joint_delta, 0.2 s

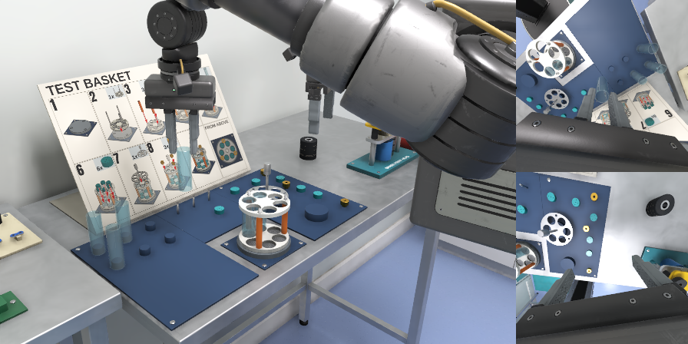R joints 115 31 -112 122 -71 14 -13, 450 -210 144, 0 0 -100, 21 -98 -1, 104. L joints 115 13 -114 93 -70 23 111, 548 121 168, 1 0 -100, 85 53 1, 25. Torso joints 775. Base. Camera -13 726 492, 51 -76 -42, -83 -56 1

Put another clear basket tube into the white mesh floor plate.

R500500500500500499500500 L512513544626498481616496 B500500500
